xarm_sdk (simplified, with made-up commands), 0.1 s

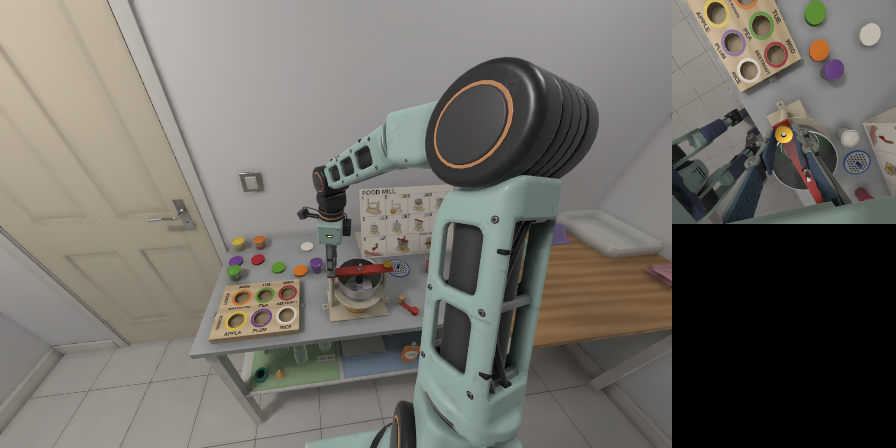R 471 76 1060, 0 1 -100, 97 -23 0, 28. Base. Camera 6 124 1558, 80 -10 -59, -13 -99 0
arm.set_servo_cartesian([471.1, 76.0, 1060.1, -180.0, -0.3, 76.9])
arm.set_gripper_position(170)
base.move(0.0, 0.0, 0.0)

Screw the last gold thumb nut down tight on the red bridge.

arm.set_servo_cartesian([472.2, 76.8, 1060.1, -180.0, -0.3, 46.9])
arm.set_gripper_position(156)
base.move(-0.1, 0.0, 0.0)
